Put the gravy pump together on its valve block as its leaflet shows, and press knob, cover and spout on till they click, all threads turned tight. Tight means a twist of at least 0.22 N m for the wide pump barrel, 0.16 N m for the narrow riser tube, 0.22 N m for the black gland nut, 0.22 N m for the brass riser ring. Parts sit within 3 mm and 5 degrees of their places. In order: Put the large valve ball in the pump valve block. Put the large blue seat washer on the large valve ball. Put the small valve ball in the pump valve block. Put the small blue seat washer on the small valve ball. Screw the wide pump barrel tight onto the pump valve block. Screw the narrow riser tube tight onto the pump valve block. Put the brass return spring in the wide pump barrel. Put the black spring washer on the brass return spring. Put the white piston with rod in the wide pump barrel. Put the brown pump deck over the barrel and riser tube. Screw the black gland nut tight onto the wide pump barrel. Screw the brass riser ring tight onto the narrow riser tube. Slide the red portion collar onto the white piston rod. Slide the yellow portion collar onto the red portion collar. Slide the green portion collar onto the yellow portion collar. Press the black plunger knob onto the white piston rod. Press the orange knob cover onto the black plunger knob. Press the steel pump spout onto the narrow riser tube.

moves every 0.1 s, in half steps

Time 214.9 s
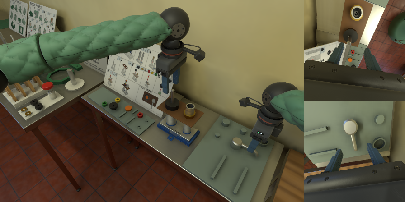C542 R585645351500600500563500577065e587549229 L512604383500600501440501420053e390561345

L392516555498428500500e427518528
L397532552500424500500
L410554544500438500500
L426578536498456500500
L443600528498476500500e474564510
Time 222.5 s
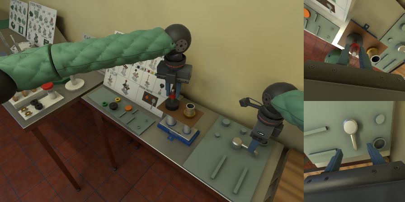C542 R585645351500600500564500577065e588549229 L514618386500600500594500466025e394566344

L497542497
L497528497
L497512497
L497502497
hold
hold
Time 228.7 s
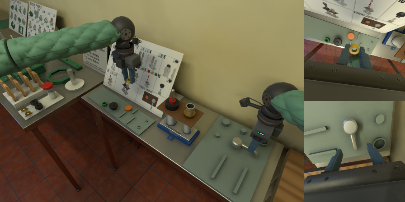C542 R585645351500600500564500577065e588549229 L473618413500600500577500436025e358568354

L594460436500542500500e594490479
L595462434500542498500e600494478
L596462436500542498500e604490473
L596462436500542500500
L592462437502540500500
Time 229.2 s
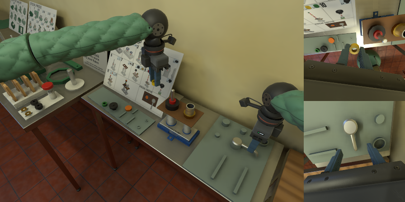C542 R585645351500600500563500577065e588549229 L501608395500600500545500411025e380562349

L586464440502538500500
L567472453500530500500
L545480466500522498500
L519490483
L502494493
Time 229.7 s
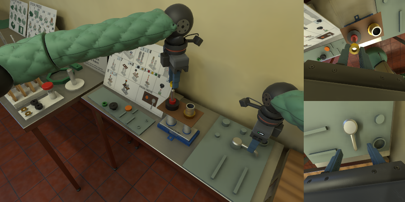C542 R585645351500600500563500577065e587549229 L515603386500600500526500403025e394560343

L496496499500500500500
hold
L499498496
L497506497e526506490
L496514499
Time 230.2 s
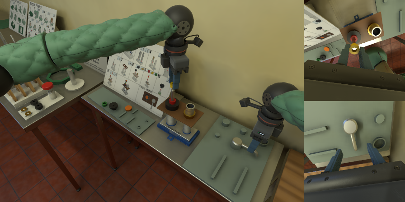C542 R585645351500600500564500577065e588549229 L515605386500600500526500403025e395560343

L494516499
L496516499
L496516499
L497514497
L497506497
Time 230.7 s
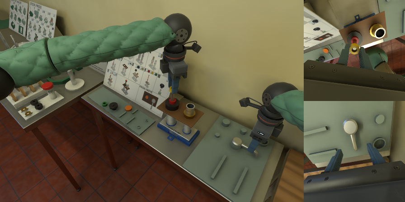C542 R585645351500600500564500577065e588549229 L514610387500600500526500403025e394563343

hold
hold
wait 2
L498510499
L499524496
L499536496
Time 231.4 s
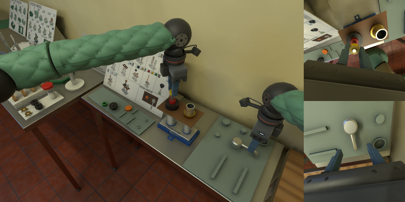C542 R585645351500600500564500577065e588549229 L514614386500600500526500403025e394565343

L498540499
L498532499
L497520497
L497510497
hold
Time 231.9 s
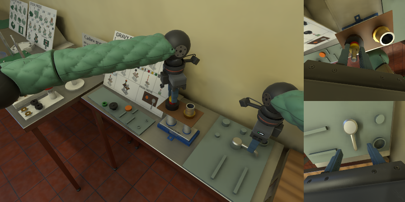C542 R585645351500600500564500577065e588549229 L515621387500600500526500403025e394570344

hold
L498496499500500500510
hold
hold
hold
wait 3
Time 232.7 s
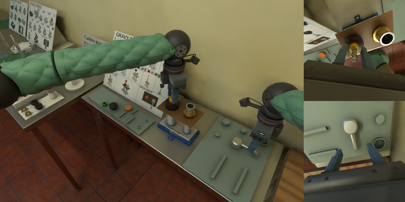C542 R585645351500600500564500577065e588549229 L515621387500600500526500403035e394570344

L495476497500500500503e524492488
L493450498e526476488
L486418503
L473404509
L439428521
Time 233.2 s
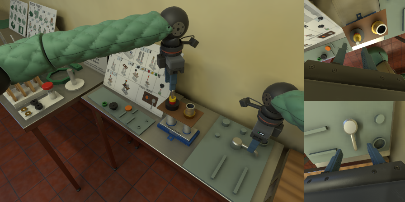C542 R585645351500600500563500577065e588549229 L510603388500600500526500403038e392561344

L410470534500498500500e446492521
L395516544500496500500
L401548541500496500500
L404562538500496500500
L404564538e435544520
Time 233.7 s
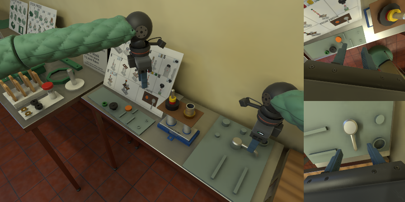C542 R585645351500600500564500577065e588549229 L484613400500600501529500404038e367564352

L406564537500498500500e438540515
L406560537500496500500e443540512
L402566538e438546509
L406564537500498500500e446548507
L404562538500496500500e446546505
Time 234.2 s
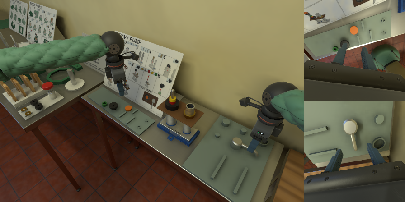C542 R585645351500600500563500577065e588549229 L458631411500600501531501405038e345574356

L404566538e449544502
L410560536500498500500e457538500
L411560534500498500500e461540499
L430544527500498500500e475534498
L455528517500498500500e494522499
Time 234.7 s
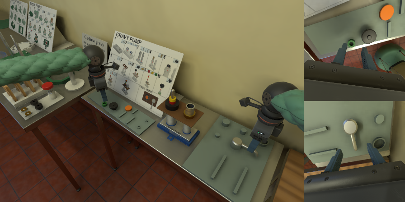C542 R585644351500600500564500577065e588549229 L437646420500600500533500406038e327582356

L477514506
hold
hold
hold
L498508499
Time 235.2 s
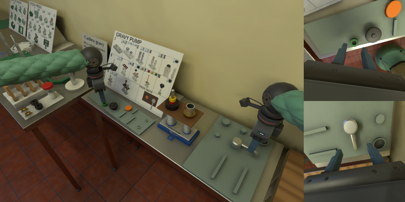C542 R585645351500600500564500577065e588550229 L435649421500600500534500406038e325583355

L498520500
L498530499
L498534499
L498530499
L500524498
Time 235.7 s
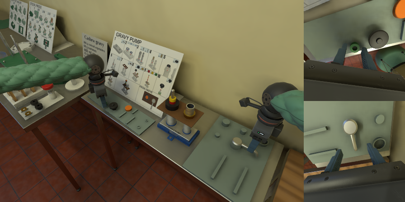C542 R585645351500600500563500577065e588550229 L435657421500600500534500406038e326588355

L500510498
hold
hold
L497498497500500500484
hold
hold
